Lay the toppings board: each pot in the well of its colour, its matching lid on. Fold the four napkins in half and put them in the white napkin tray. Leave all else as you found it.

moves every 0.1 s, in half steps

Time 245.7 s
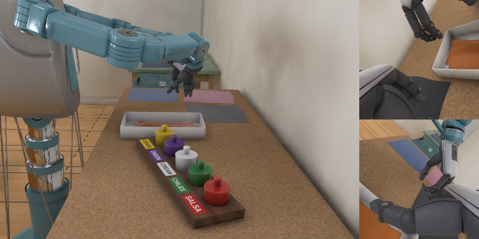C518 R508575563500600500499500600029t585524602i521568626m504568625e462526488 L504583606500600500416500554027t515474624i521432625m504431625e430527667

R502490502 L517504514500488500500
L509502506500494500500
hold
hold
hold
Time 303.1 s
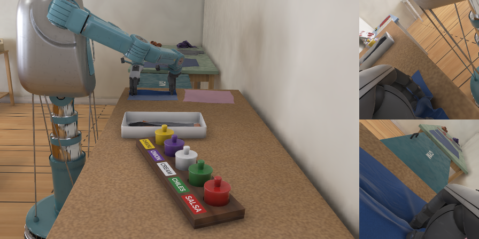C518 R492606688500600500501500600000t515534623i521548625m504548623e456541607 L444606683500600500498500600024t515474624i522429625m504441625e403538761

Lt500495500i500505500m500505500
Lt500495500i500504500m500505500
Lt500495500i500505500m500506500
Lt500495500i500505500m500506500
L501506504t500495500i500505500m500500499
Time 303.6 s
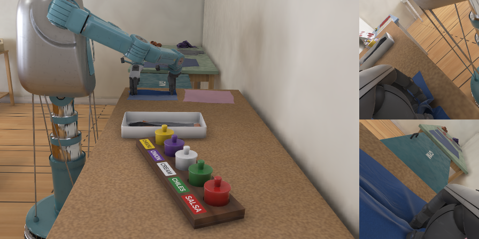C518 R492606688500600500501500600000t515534623i521548625m504548624e456541607 L444606683500600499498501600013t515468625i522435625m504446627e404538761

Lt500495500i500505500
Lt500495500i500505500
Lt500494500i499506500
Lt500494499i499502499
Lt500494500
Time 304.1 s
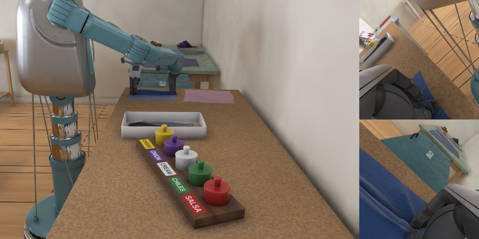C518 R492606688500600500501500600000t515534623i521548625m504548624e456541607 L444606683500600499498501600004t516460624i521437626m504445625e404538761

Lt500495500i500501499
Lt499495500
Lt499495500i500501500
hold
Lt500494497i500506498m500503499
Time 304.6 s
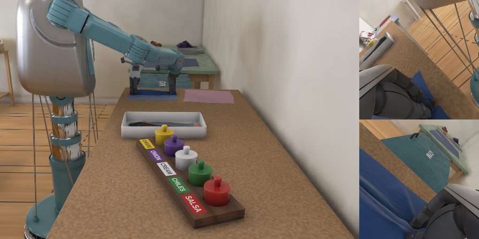C518 R492606688500600500501500600000t515534623i521548625m504548624e456541607 L444606683500600500498500600002t516457626i521436626m504443626e404538761

Lt500488495i500511497m500507498
Lt501485494i499512497m500508498
Li499509498
hold
hold
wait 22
